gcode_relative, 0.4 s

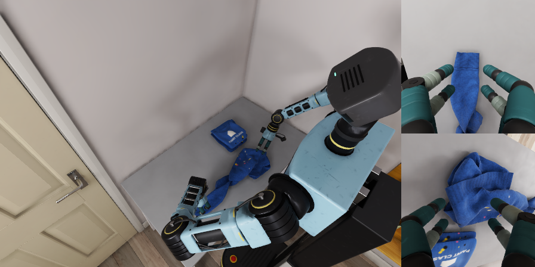R 362 -308 100, 1 34 -94, -25 91 33, 66, tips 19 -41 131, 19 41 131, -19 41 131, -19 -41 131. L 378 200 81, -1 0 -100, 100 2 -1, 43, tips 19 30 131, 19 -29 131, -19 -29 131, -19 29 131. Base. Camera 52 480 1146, 47 -44 -76, -70 -72 -2

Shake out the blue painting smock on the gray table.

T1 G91 G1 X0.9 Y-12.1 Z37.4 A-3.5 B-0.8 C5.9 S66.0
T2 G91 G1 X0.1 Y-2.6 Z-17.6 A-0.2 B-0.3 C-0.5 S46.7
